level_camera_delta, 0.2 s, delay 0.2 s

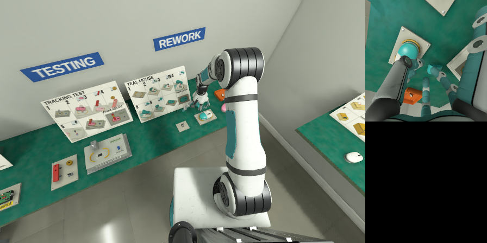R 116 769 628, 1 100 7, -8 -7 99, 33, tips 0 -18 147, 114 -36 128, 11 15 147, -22 30 147, -31 -10 147. Base. Camera 870, 0 84 54, 100 0 0

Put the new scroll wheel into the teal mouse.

R431506435493496500499t500500500i499499501m500500501r500500500l500500500 B500500500
